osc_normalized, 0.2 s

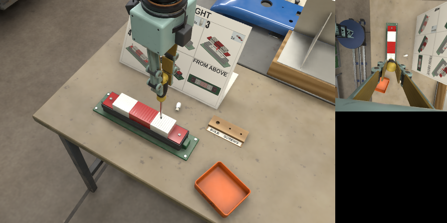R 721 -260 273, 0 0 -100, 99 -11 0, 30. Camera 286 -509 890, 49 26 -83, 51 -86 3

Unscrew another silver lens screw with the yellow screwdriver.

[-0.001, -0.088, 0.000, 0.008, 0.001, -0.501, 0.75]
